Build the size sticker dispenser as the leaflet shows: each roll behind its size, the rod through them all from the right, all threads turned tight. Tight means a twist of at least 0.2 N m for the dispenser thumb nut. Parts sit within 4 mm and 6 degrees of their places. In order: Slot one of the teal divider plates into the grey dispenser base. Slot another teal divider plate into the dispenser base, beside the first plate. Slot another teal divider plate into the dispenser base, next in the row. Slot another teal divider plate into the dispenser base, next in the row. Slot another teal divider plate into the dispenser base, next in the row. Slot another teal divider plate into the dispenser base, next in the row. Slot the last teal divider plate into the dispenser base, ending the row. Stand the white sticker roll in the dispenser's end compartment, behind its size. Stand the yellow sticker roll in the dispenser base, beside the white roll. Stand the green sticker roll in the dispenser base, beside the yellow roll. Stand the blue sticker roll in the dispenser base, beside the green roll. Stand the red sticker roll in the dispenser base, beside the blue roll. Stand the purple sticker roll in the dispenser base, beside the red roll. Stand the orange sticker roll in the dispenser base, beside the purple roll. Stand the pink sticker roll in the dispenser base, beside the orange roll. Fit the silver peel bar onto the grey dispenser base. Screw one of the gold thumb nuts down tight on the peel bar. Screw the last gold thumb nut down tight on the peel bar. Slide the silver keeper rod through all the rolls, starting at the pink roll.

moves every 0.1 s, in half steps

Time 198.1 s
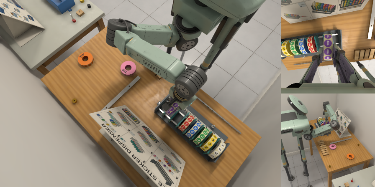C571 R534677296500600501438499578024e475641359

R544524469498474499500
R523520482498486499500
R509518492
R503512497500498500500
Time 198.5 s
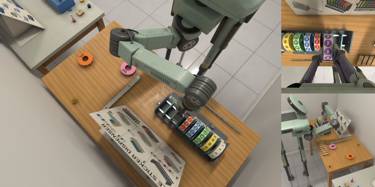C571 R541682292500600500428500569024e477643352

hold
hold
hold
R502508504
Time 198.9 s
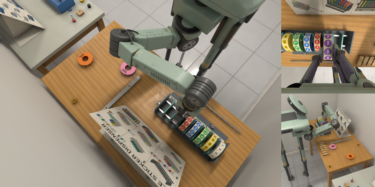C571 R541682291500600500428500569024e477643351

R505520507498502499500
R503538505
R500554503
R500558500
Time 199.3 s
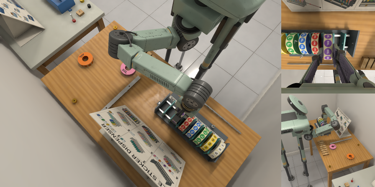C571 R542690292500600500428500570024e475646352

R500554500
R502538501e494520495
R500522500e495516496
R500508500
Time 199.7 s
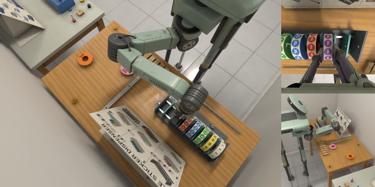C571 R542700292501600500428501569024e473650351

hold
hold
hold
R500500500500500500510
R500500500500500500506
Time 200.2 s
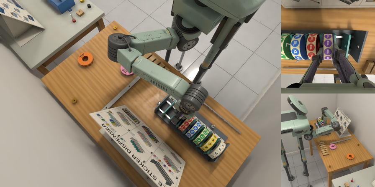C571 R542700292501600500428501570026e473650351

hold
hold
hold
hold
R500486500
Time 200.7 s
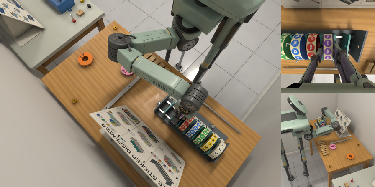C571 R542700292501600500428501569031e473650351

R499470502
R493452505
R483444511500502503500
R460454526498506509500
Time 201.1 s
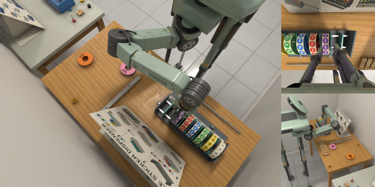C571 R539689294499600499429500570031e474646354

R440472544497510510540
R424482553495512512540e472500581
R414484559494514513540e472504592
R414486559496514515540e477504596
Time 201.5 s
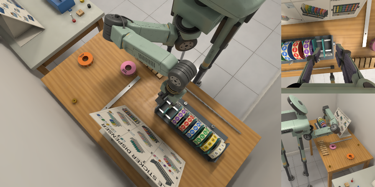C571 R522684306489599495436497577050e469645371

R414486561496514515540e485508592
R412486562496514515540e487514596
R412488562496514515540e502498606
R412490562496516515534e513488615
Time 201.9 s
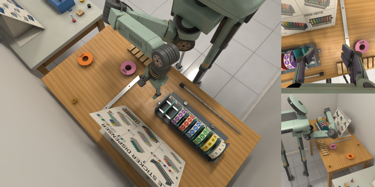C571 R505682318480598493444495583081e467646394

R413492560494516516500e516498608
R413498560494514516500e528496610
R412502562496514515500e532502605
R413504563496514515500e531516594
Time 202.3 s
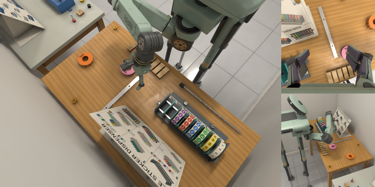C571 R483681333467594491456493589106e472646418

R412510562494514516500e542508596
R413514560494514516500e544510587
R414516561494516516500
R414522561494516516500
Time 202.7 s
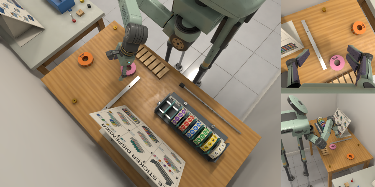C571 R466684345457590491465493594106e480651438

R416524560496514515500
R414528559494514513500
R416532557493514515500
R417536558494514516500
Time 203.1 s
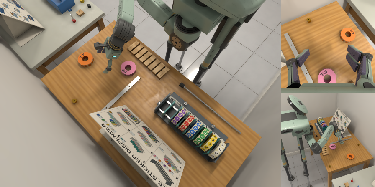C571 R445691360446584493477494597106e487661450

R418538557494516516500
R418538557494516516500
R420538555494514516500
R418538557493514515500
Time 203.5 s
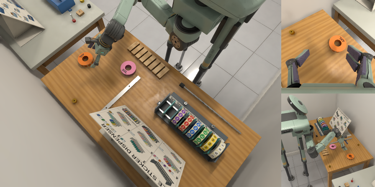C571 R427699373436577496489497599106e493671458

R420538555493514515500
R432532547494512513500
R445528537497510510500
R466528521498506506500
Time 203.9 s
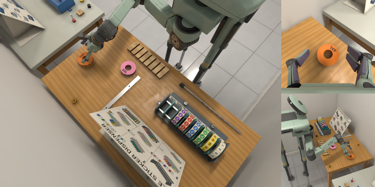C571 R413706383430571499498499600106e497679462

R486528507
R496518499
hold
hold
hold
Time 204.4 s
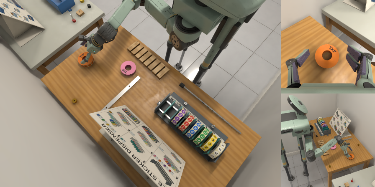C571 R412709383430571499498500600106e498682462

R497508497
R494520495
R494538495
R497548497
